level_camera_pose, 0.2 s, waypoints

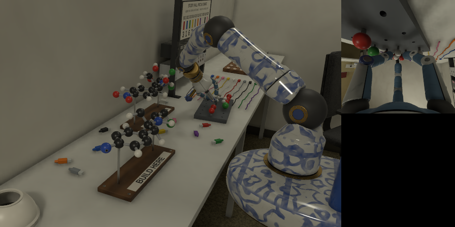R 221 463 1429, 58 68 46, -27 -37 89, 26, tips 0 -21 147, 18 10 146, -18 10 147. Base. Camera 1306, 3 36 93, 100 -7 0
R555616607558568546473463589026t500500500i500500500m500500500 B500500500

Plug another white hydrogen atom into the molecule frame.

R555616607558568546472463589026t500501500
